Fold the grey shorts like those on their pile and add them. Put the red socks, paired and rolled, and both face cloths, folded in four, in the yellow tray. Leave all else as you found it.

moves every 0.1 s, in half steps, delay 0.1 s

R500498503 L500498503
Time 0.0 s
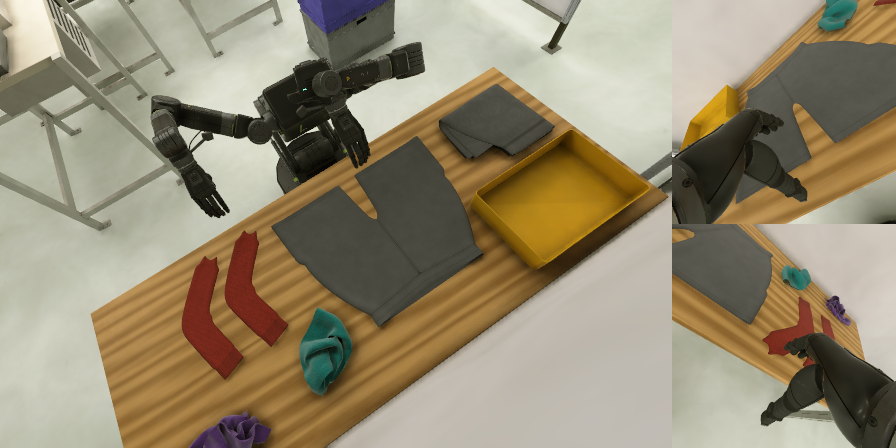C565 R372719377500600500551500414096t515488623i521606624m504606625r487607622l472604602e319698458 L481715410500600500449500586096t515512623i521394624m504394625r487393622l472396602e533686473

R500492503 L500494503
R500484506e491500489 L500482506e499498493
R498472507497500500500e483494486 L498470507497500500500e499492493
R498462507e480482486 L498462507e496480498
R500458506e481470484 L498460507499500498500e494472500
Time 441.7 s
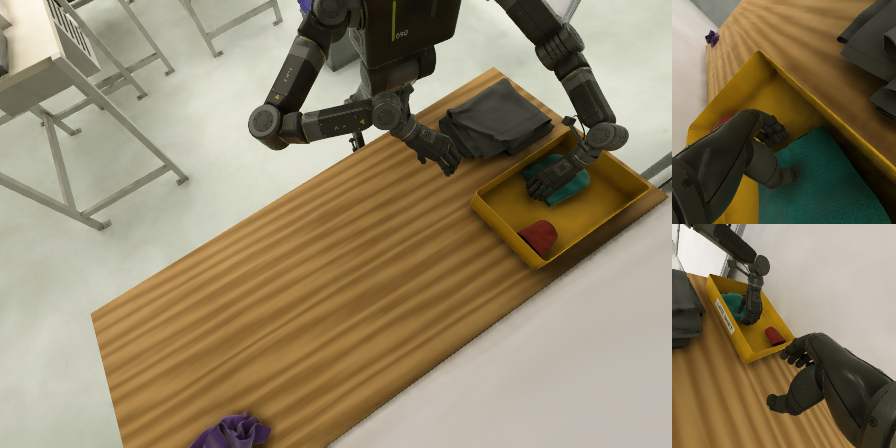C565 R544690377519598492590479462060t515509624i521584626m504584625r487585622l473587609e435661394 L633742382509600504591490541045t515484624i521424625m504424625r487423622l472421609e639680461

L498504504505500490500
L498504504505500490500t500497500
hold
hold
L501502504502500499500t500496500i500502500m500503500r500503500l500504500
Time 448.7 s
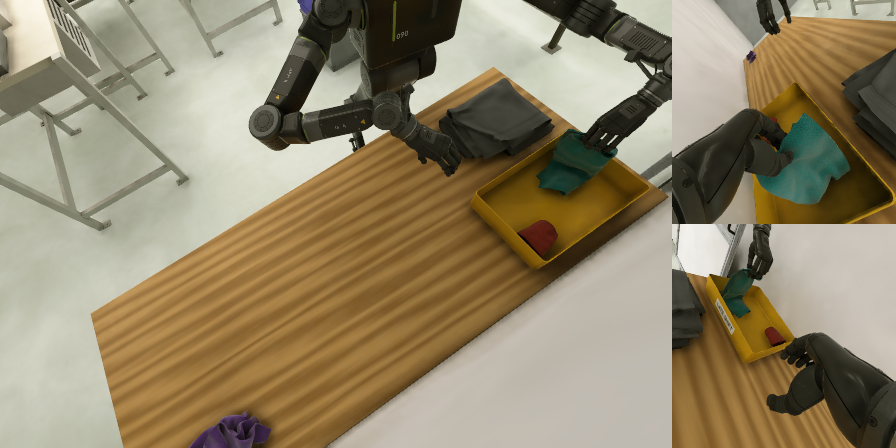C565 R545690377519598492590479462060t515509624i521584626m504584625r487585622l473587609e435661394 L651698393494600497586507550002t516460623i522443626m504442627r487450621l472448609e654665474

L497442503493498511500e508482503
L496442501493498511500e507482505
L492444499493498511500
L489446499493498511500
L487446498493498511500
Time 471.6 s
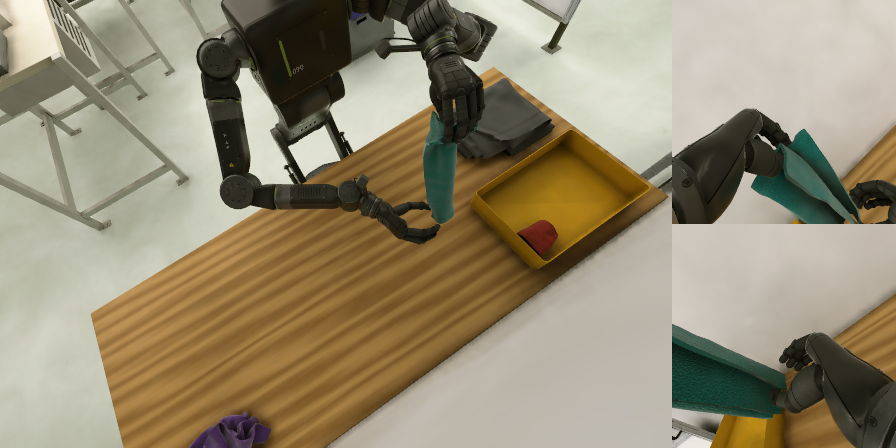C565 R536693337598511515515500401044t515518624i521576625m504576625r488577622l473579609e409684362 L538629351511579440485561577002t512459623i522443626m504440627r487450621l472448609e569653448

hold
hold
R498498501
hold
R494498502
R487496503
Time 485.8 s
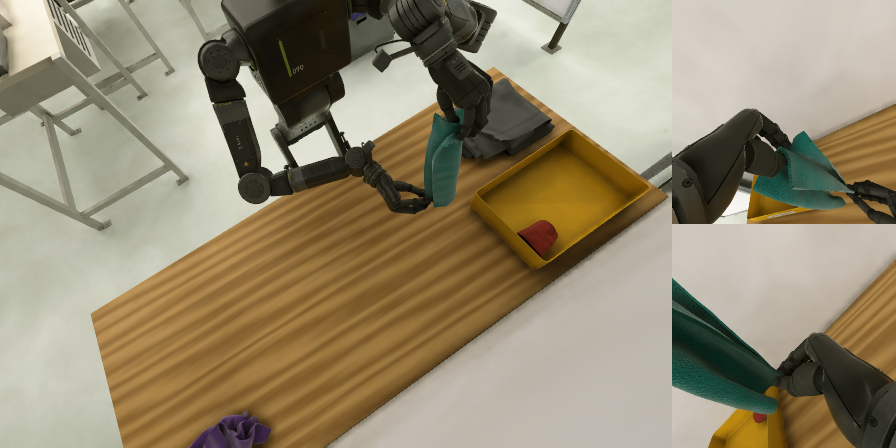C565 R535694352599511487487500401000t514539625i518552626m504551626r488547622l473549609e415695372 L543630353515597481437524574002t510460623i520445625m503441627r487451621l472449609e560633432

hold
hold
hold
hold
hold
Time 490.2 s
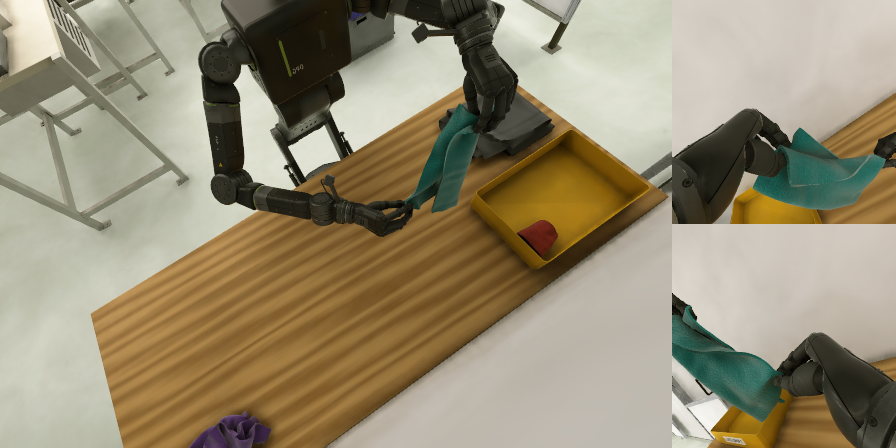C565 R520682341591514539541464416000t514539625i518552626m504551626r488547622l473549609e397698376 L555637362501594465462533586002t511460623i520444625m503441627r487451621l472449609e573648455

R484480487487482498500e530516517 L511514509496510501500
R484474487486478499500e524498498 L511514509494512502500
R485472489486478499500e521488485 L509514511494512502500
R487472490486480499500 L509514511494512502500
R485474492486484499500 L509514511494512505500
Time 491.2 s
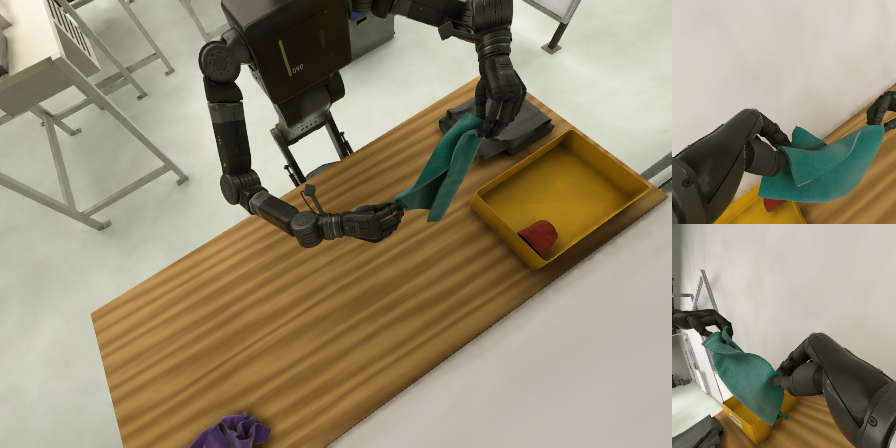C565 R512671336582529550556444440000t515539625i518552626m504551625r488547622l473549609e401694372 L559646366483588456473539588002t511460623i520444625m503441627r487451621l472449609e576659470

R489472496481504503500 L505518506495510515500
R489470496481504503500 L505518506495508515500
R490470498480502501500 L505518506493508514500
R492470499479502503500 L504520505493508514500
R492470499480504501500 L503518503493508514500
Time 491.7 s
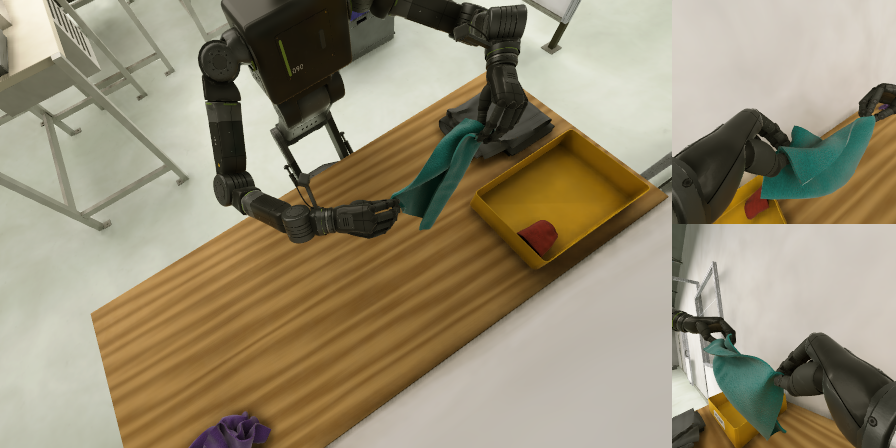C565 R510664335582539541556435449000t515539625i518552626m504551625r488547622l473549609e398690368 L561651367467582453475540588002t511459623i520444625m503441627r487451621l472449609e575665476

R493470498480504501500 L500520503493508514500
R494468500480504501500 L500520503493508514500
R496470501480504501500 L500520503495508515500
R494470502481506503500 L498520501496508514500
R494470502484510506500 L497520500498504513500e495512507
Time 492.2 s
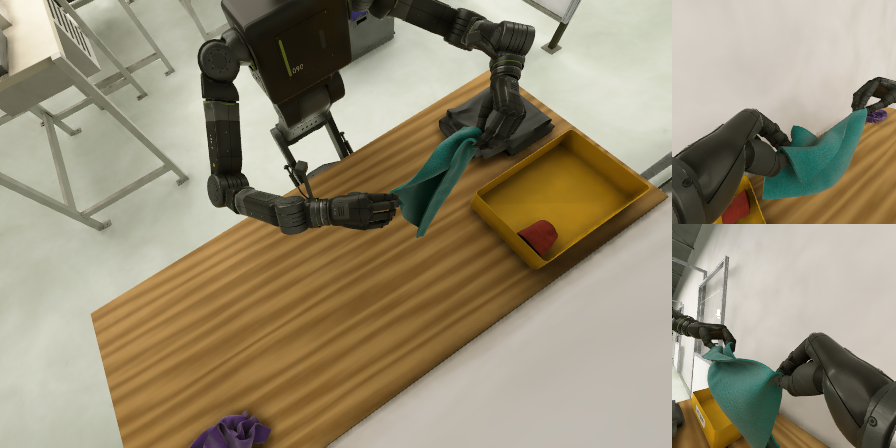C565 R509656334583548529555427460000t515539625i518552626m504551625r488547622l473549609e396686364 L561657367453574452477542588002t512459623i520444625m503441627r487451621l472449609e572671479

R497470503485516507500 L494518500499500511500
R498468504485518507500 L496520501500498513500
R498470507485518507500e482468482 L494520500500500513500
R499470508487518509500e493476485 L493520498500500513500
R501470507488518508500e508490491 L493518498500500513500
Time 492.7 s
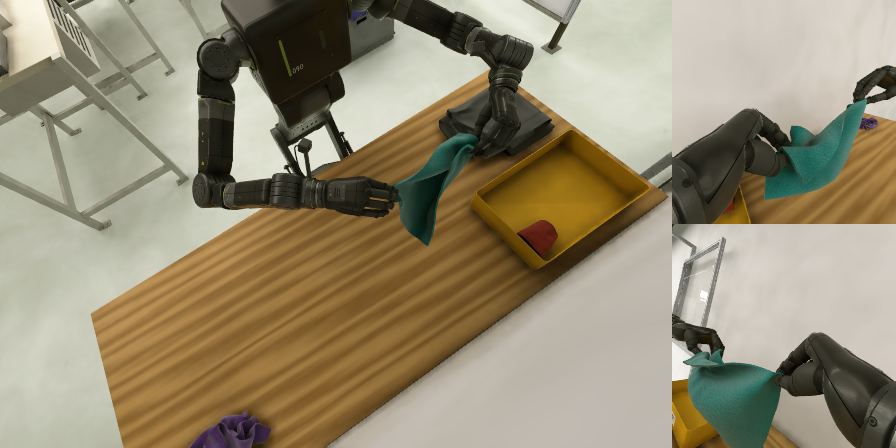C565 R509649334582557508555426461000t515539625i518552626m504551625r488547622l473549609e391678359 L559663366445568452472539588002t512459623i520444625m503441627r487451621l472449609e571674480

R504472507487518506500e520500496 L492518497500498513500
R504470507485518507500 L492518497500498513500
R504470507485518507500 L490518498500500513500
R505472509487520509500 L489518496500500513500
R508474509487520509500 L488518495500500513500
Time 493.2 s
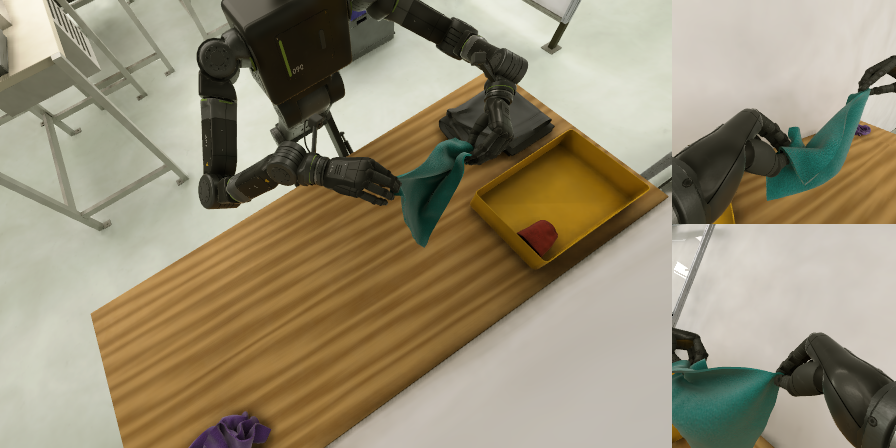C565 R511642335577563485553425460000t515539625i518552626m504551625r488547622l473549609e398678358 L556669365436560452466534588002t511459623i520444625m503441627r487451621l472449609e568679480

R508472509485518507500 L488518495500500513500
R508474509487518506500 L488516495500498513500
R509476511488518508500 L485516495500498513500
R509476511487518509500 L484514493502500512500
R509476511485520507500 L484514493502500512500
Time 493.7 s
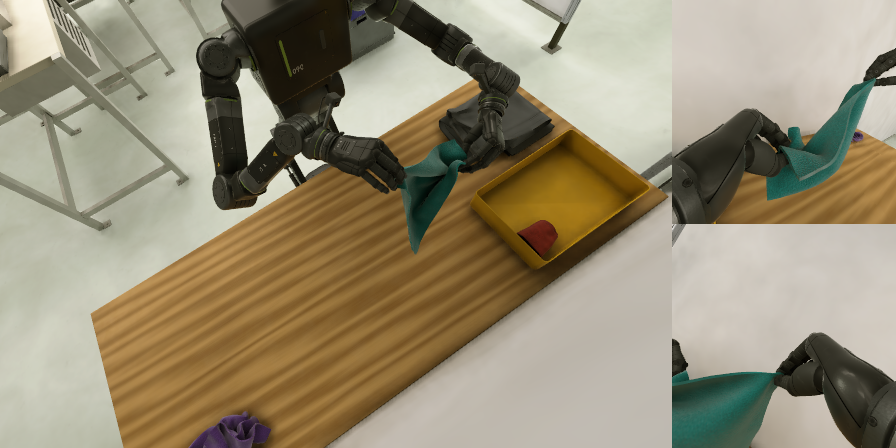C565 R514635336568565464552424461000t515539625i518552626m504551625r488547622l473549609e409677357 L553673363430553452462529588002t511459623i520444625m503441627r487451621l472449609e566683479

R510478512485520507500 L484516493500500513500
R510478512488516508500 L484514493500498513500
R505486509494510505500
L494500500
hold
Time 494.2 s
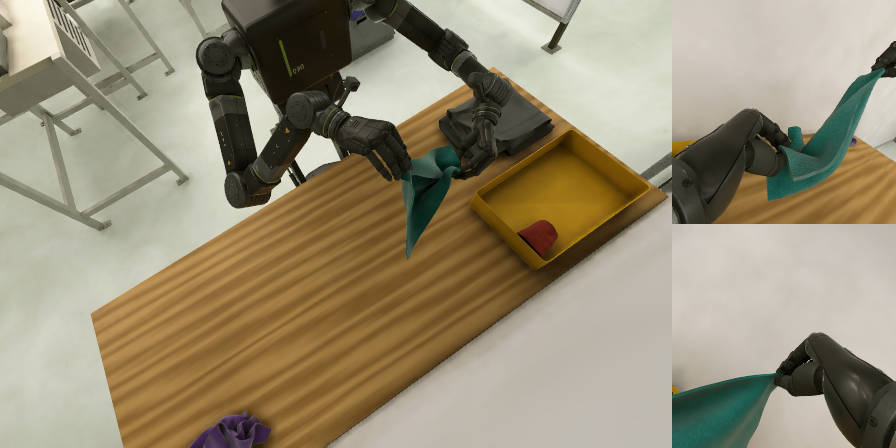C565 R516632338560565453551424461000t515539625i518552626m504551625r488547622l473549609e418674357 L551676361427548452459526588002t511459623i520444625m503441627r487451621l472449609e564685479

hold
hold
hold
R496498501
hold
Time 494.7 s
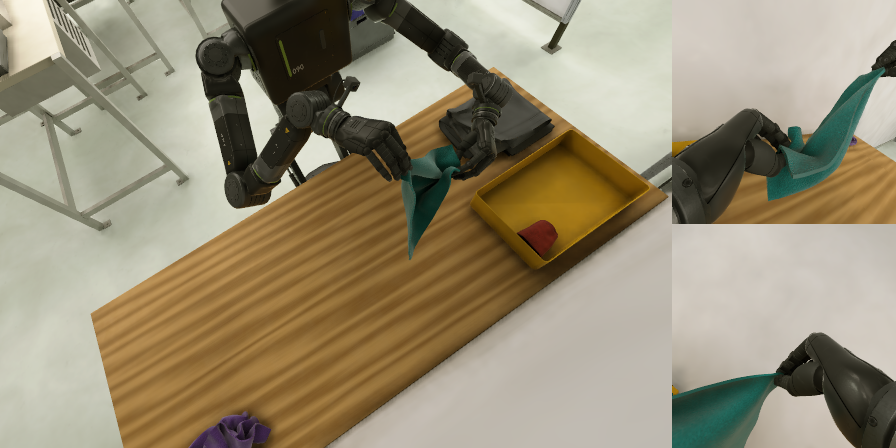C565 R515632338561565453551424461000t515539625i518552626m504551625r488547622l473549609e417674357 L550676361427548452459526588002t511459623i520444625m503441627r487451621l472449609e563685478

R496496501
hold
hold
R497498500
Lt506481492i500512495m501510495r500498501l500498501
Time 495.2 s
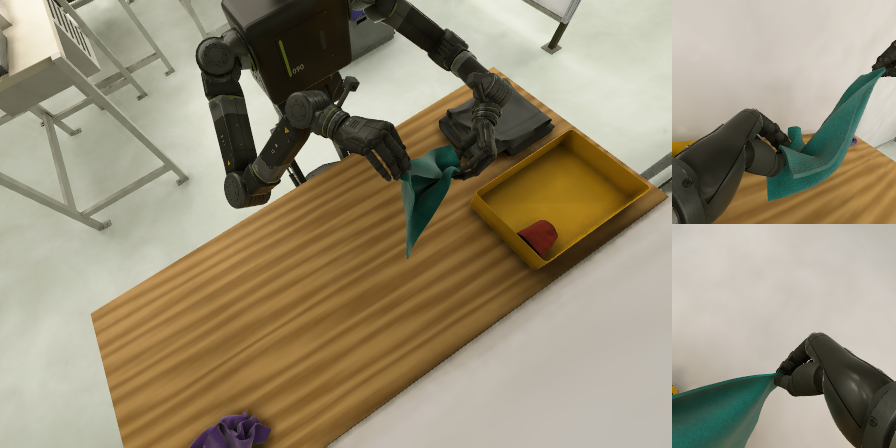C565 R515632338561564453551424461000t515539625i518552626m504551625r488547622l473549609e417674357 L550676361427548452459526588002t511459623i520444625m503441627r487451622l472449609e563685478

Lt505497498i501499499m501499498r500488502l498490502
Lt504518501i501486500m501490498r499477501l498477501
Lt503527502i500482500m500485499r500474500l501474500
Lt502527502i500480500m500486499r501484499l502480499
Lt500514501i500488500m500488500r501491499
Lt500504500r501496499l501496499
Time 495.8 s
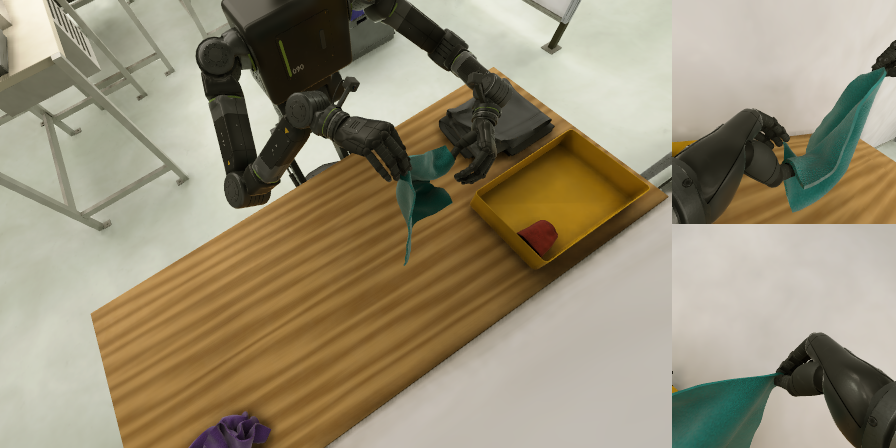C565 R515632338561565453551424461000t515539625i518552626m504551625r488547622l473549609e417674357 L551676361427548452459526588049t515487625i521421626m504424625r487423622l472420610e563685478

Lt500499500
Lm500499500
hold
hold
hold
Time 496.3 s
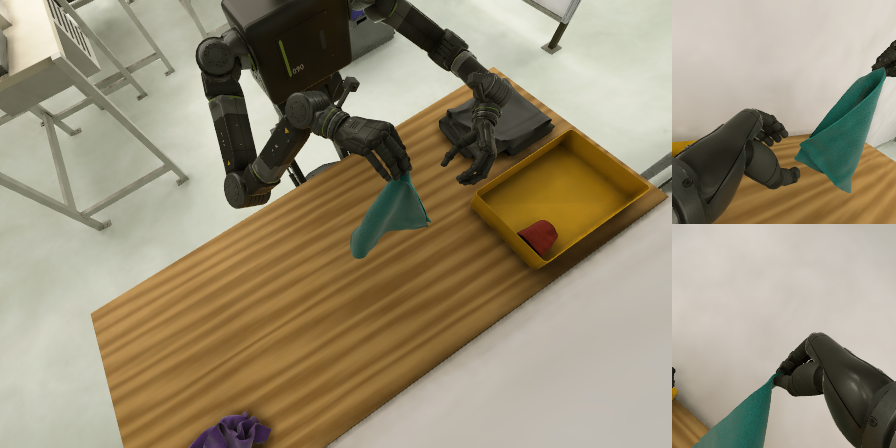C565 R515632337561565453551424461000t515539625i518552626m504551625r488547622l473549609e417674357 L550676361427548452459526588050t515486625i521420626m504420625r488421622l473418609e563685478

hold
hold
hold
hold
hold
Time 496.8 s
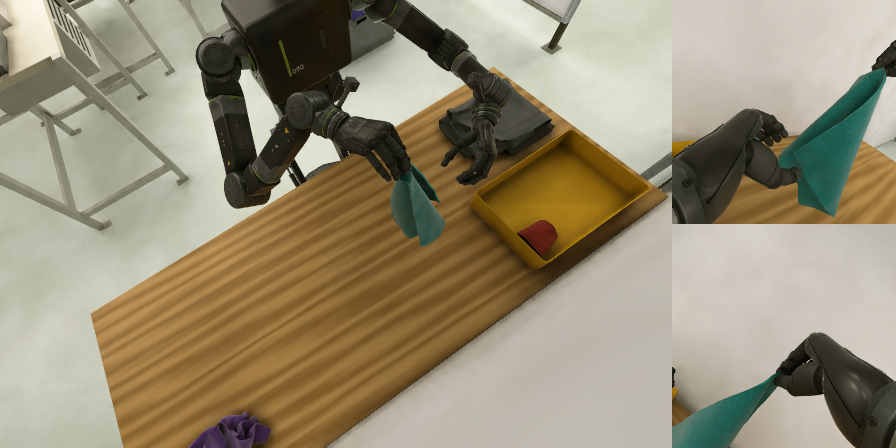C565 R515632338561564453551424461000t515539625i518552626m504551625r488547622l473549609e417674357 L551676361427548452459526588050t515486625i521420626m504420625r488420622l473418609e563685478

hold
hold
hold
L496496501
hold
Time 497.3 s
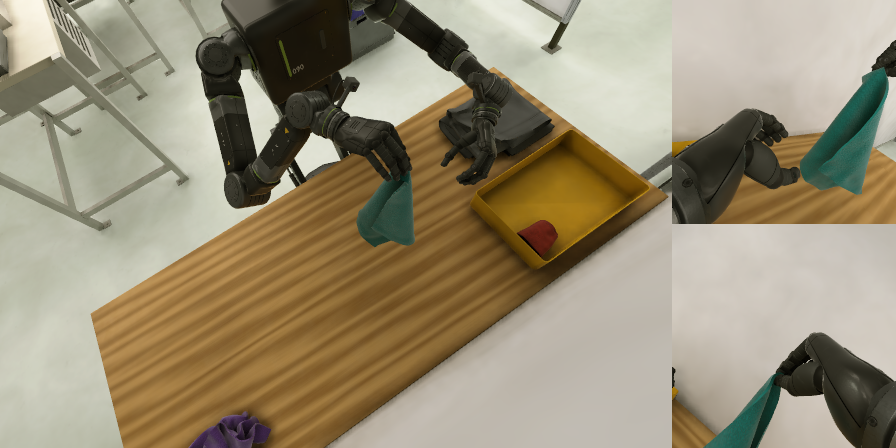C565 R515632338561564453551424461000t515539625i518552626m504551625r488547622l473549609e417674357 L550676361427548452459526588050t515486625i521420626m504420625r488420622l473418609e564685478

hold
hold
L512504514501500507500
L528510526502498514500
L533514532501496517500
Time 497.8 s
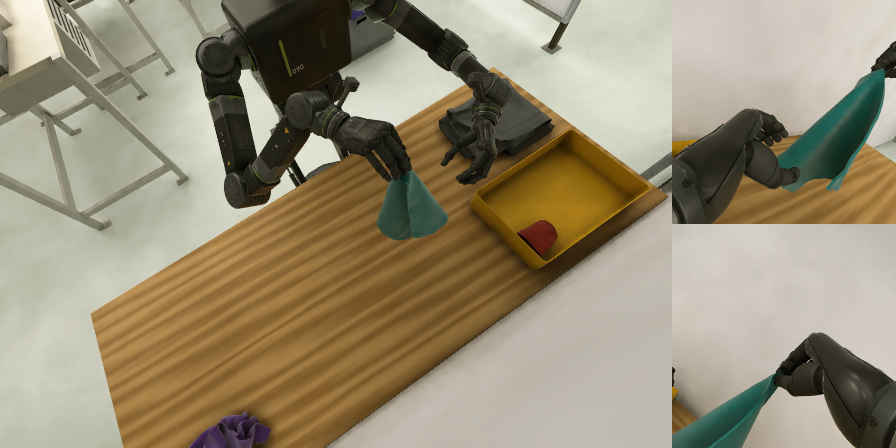C565 R515632337561564453551424461000t515539625i518552626m504551625r488547622l473549609e417674357 L553677364425545452458523588050t515486625i521420626m504420625r488420622l473418609e563686481

L530516535500494518500
L527518535500492518500
L524520535501490520500
L521520537500488518500
L518522537499486517500
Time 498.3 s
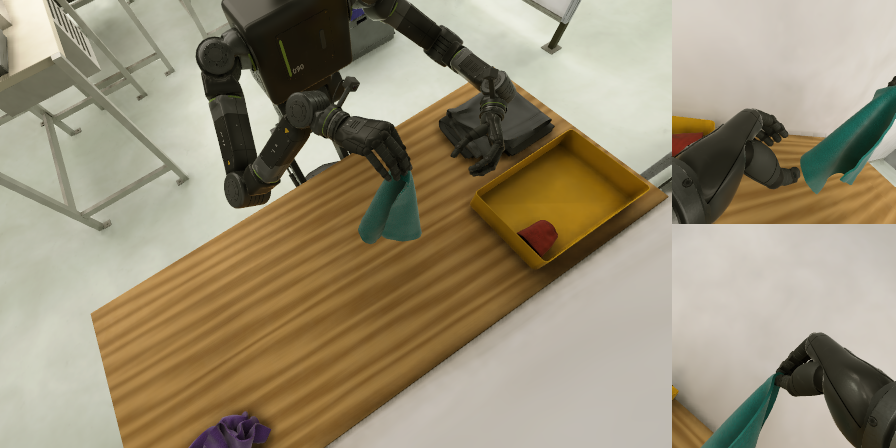C565 R515632338561564453551424461000t515539625i518552626m504551625r488547622l473549609e417674357 L560681372422533446448515584050t515486625i521420626m504420625r488420622l473418609e560690491

L516526537500486518500
L514526535500486518500
L511528535499486517500
L510530536499486517500
L507530536499486517500
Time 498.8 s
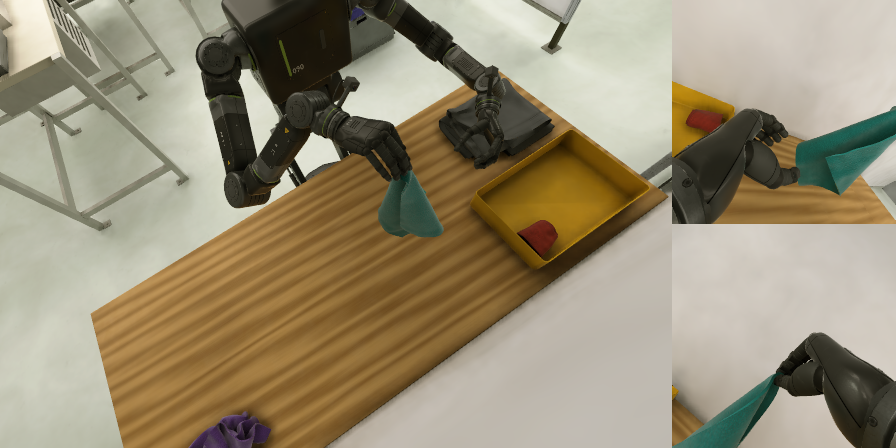C565 R515632338561565453551424461000t515539625i518552626m504551625r488547622l473549609e417674357 L566689382426518435434505575050t515486625i521420626m504420625r488420622l473418609e554694503

L504528533499488517500
L500518521499492511500
hold
hold
hold
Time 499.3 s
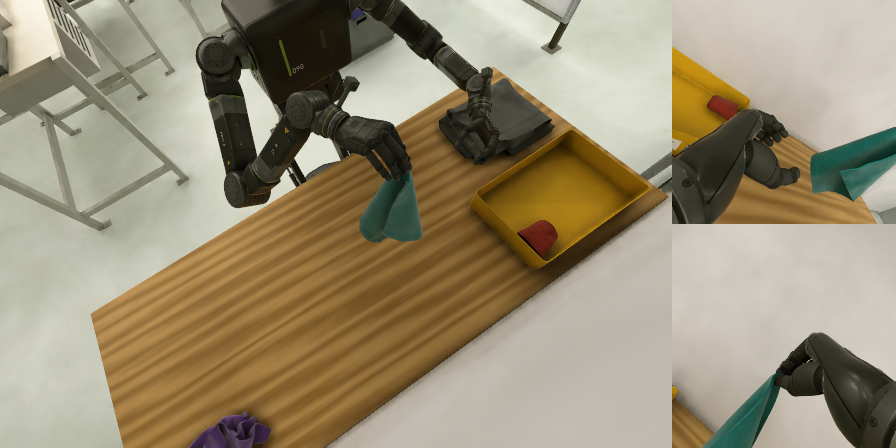C565 R515632338561564453551424461000t515539625i518552626m504551625r488547622l473549609e417674357 L567693387430512430429500571050t515486625i521420626m504420625r488420622l473418609e550697508

hold
hold
hold
hold
hold
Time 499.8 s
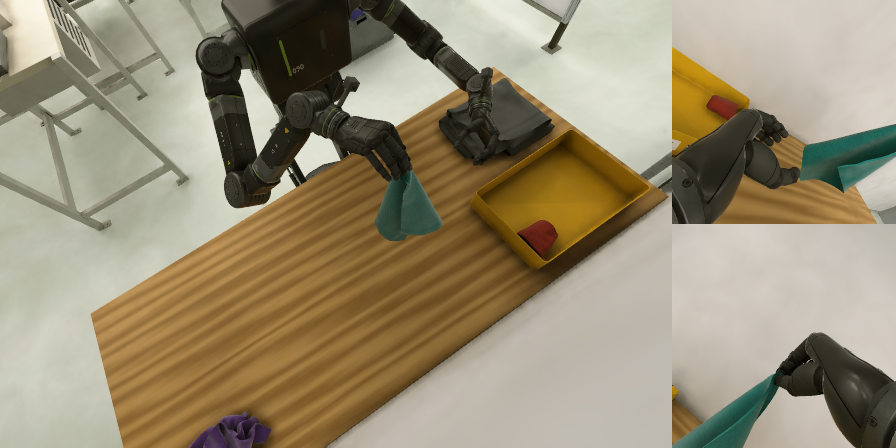C565 R515632338561564453551424461000t515539625i518552626m504551625r488547622l473549609e417674357 L567693387429512430430500571050t515486625i521420626m504420625r488420622l473418609e550697508

hold
hold
hold
hold
hold
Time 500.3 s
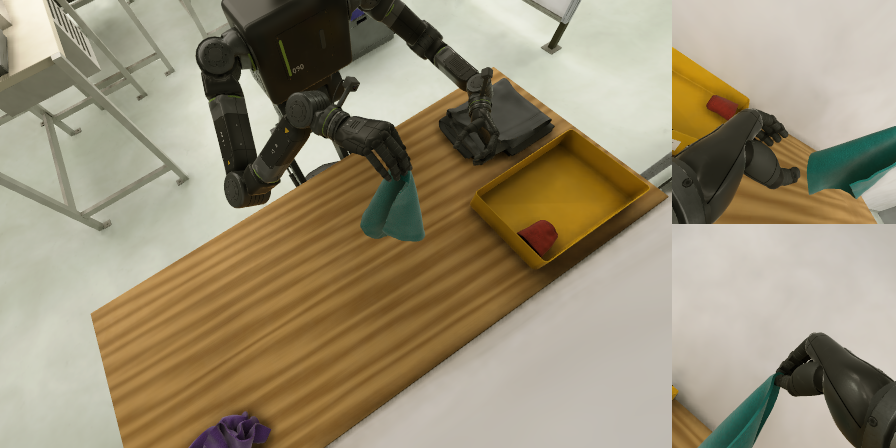C565 R515632338561564453551424461000t515539625i518552626m504551625r488547622l473549609e417674357 L567693387429512430430500571050t515486625i521420626m504420625r488420622l473418609e550697508

hold
hold
hold
hold
hold
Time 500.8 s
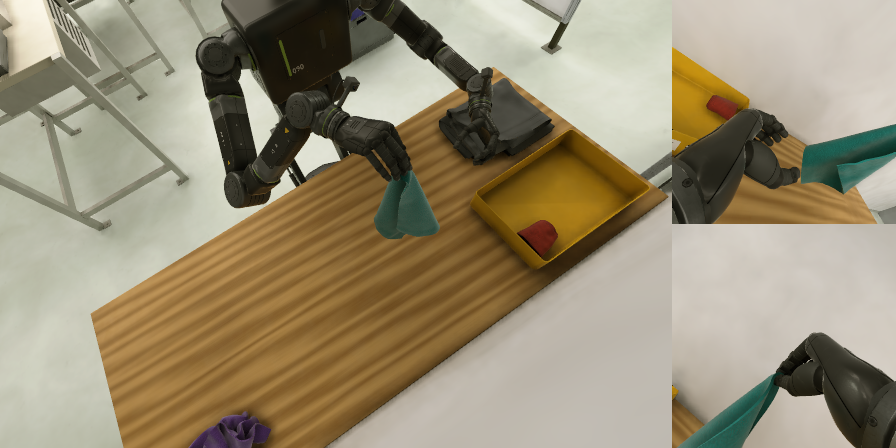C565 R515632338561565453551424461000t515539625i518552626m504551625r488547622l473549609e417674357 L567693387429512430430500571050t515486625i521420626m504420625r488420622l473418609e550697508

hold
hold
hold
hold
hold
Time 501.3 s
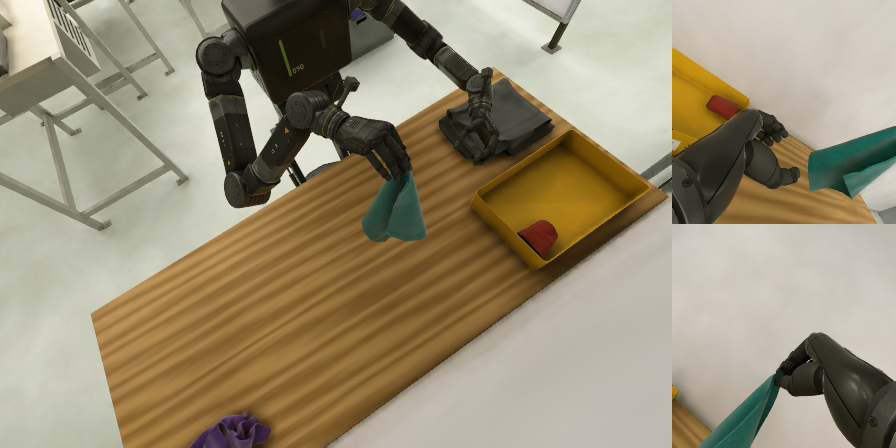C565 R515632338561564453551424461000t515539625i518552626m504551625r488547622l473549609e417674357 L567693387429512430430500571050t515486625i521420626m504420625r488420622l473418609e550697508

hold
hold
hold
hold
hold
